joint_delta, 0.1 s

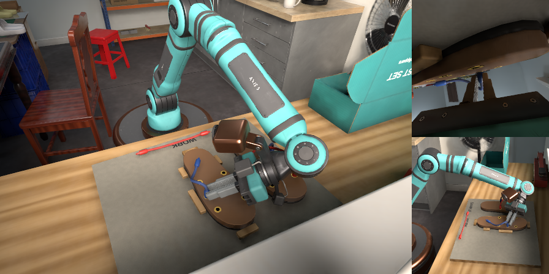R joints -14 32 81 -54 101 124, 870 24 58, -20 -87 -45, 98 -22 0, 12. Camera 1247 -95 533, -75 21 -62, 27 96 0

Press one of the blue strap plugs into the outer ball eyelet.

R500497498505497498488
